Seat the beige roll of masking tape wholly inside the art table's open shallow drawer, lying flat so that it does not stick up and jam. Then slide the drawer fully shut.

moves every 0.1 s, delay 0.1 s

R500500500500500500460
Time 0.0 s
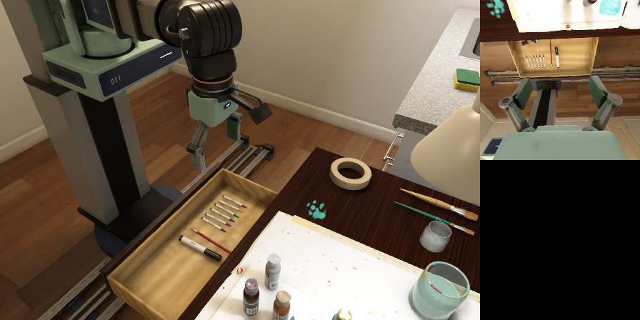C540 R492601373500600500445500417096e478548393

R503501502
R508503505
R518508511
R530513517
R542517524
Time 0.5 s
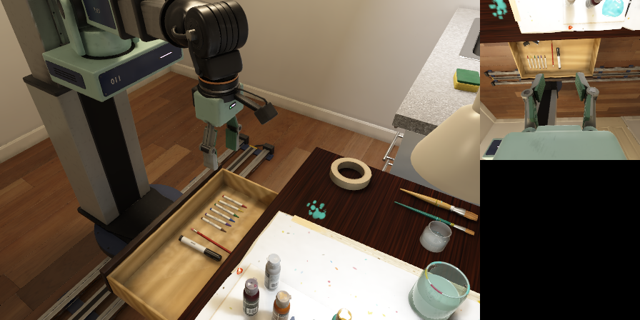C540 R495603375500600500445500417056e480549395

R550521529
R555522532
R556523534
R557524534
R557523534
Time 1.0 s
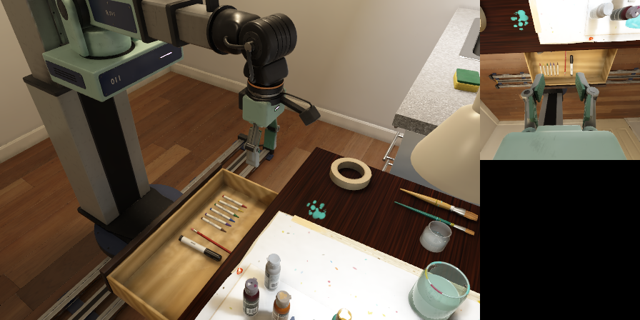C540 R516611388500600500445500417056e496556404

R557524534
R557523534
R557524534
R557524534
R557524534
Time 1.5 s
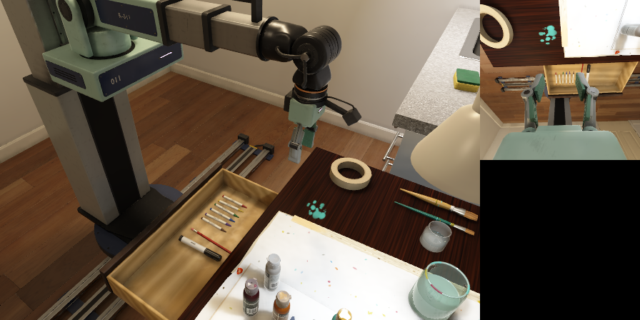C540 R541622403500600500445500417056e521565417

R557524534
R557524533
R557525533
R553530531
R548537528
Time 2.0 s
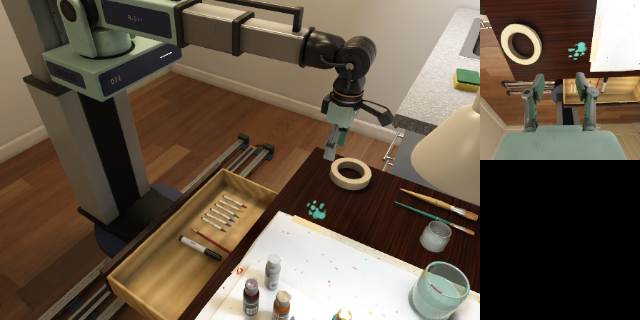C540 R562631415499600500445500417056e538572426

R537544522
R526549516
R516545510
R508535505
R503522502
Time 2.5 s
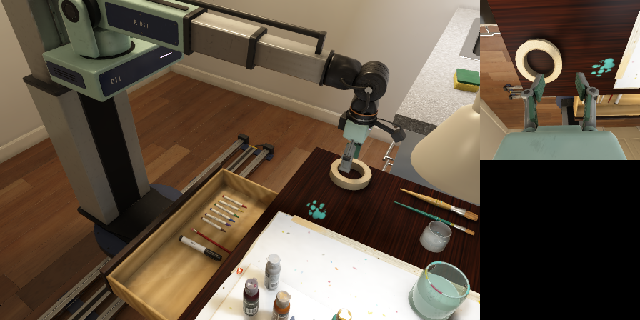C540 R575650423500600500445500417056e553590433

hold
hold
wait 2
R500503499
R500508500
R500516500
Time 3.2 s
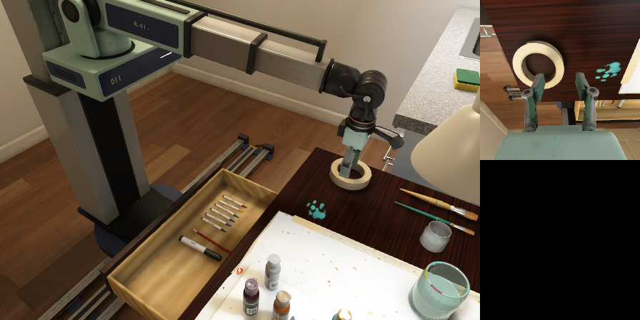C540 R575653423500600500445500417056e553592433

R500523500
R501529500
R501530500
R500525500
R500517500
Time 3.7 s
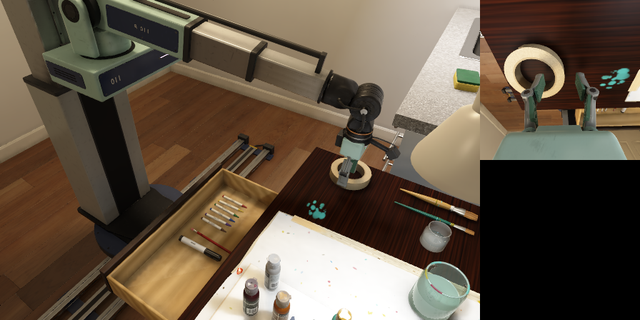C540 R576662423500600500445500417056e553600433

R500510500
R500504500
hold
R500500500499500500460
R500500500499500500460
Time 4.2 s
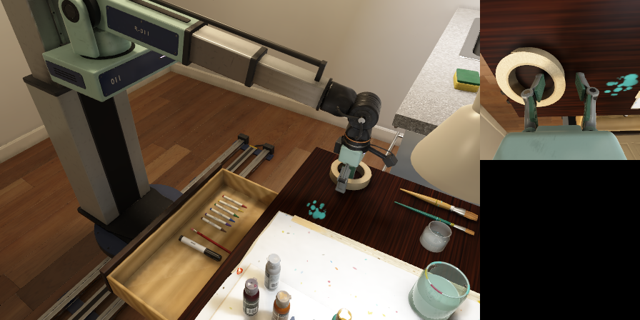C540 R576667423500600500445500417056e553604433

R500500500500500500460
R500500500500500500460
R500500500500500500466
hold
hold
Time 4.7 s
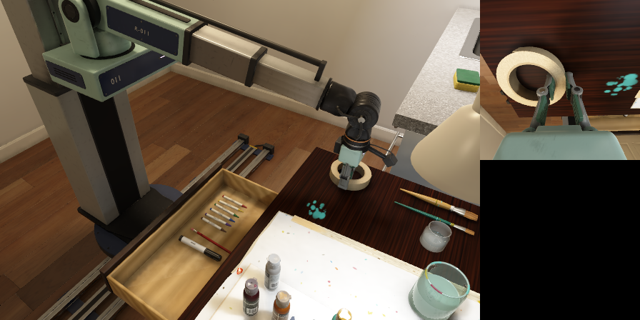C540 R576667423500600500445500417018e553604433

hold
R500499500
R500494500
R499487500
R495477499
R490470497
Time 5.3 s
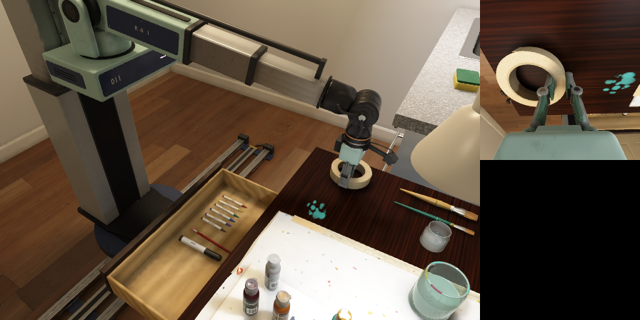C540 R575663423500600499445499417018e553601433

R487472496
R487479496
R490488497
hold
hold
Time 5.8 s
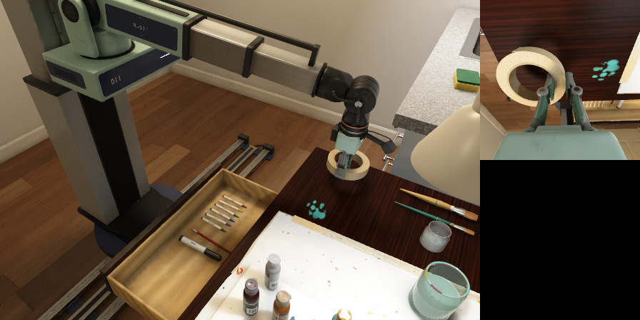C540 R571655422500600500445500417018e549594432

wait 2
R495500499
R488500497
R474500492
R460500488
R446500484
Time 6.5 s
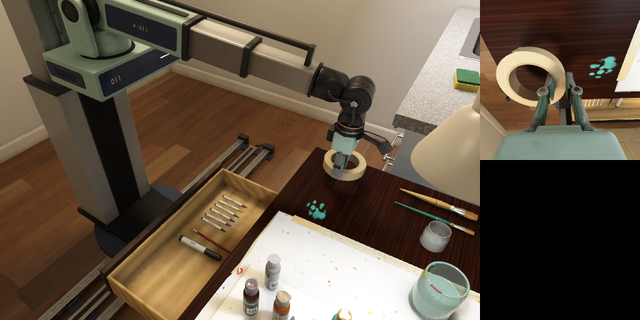C540 R568655421500600499445499417018e545594432

R437500482
R431500481
R429499480
R429500478
R430500476
